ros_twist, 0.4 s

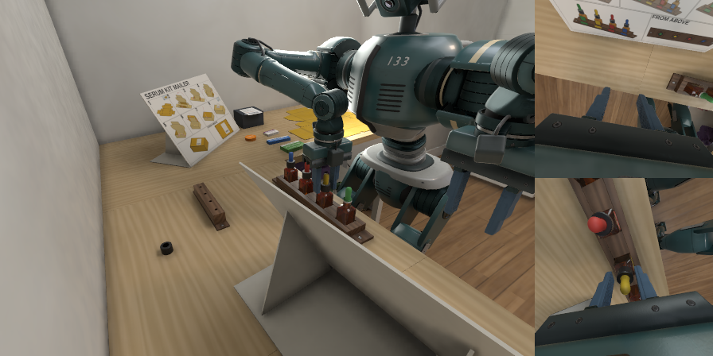R 298 43 84, 0 1 -100, -99 14 0, 37. L 292 362 193, 1 0 -100, 0 -100 0, 47. Base. Camera 708 501 454, -41 -77 -49, -87 49 -4

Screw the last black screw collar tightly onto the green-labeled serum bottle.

right_twist: {linear: {x: 0.001, y: 0.000, z: 0.027}, angular: {x: 0.00, y: 0.00, z: 0.00}}
right_gripper: {position: 0.044}
left_twist: {linear: {x: 0.000, y: 0.000, z: 0.000}, angular: {x: 0.00, y: 0.00, z: 0.00}}
left_gripper: {position: 0.047}
cmd_vel: {linear: {x: 0.000, y: 0.000}, angular: {z: 0.000}}
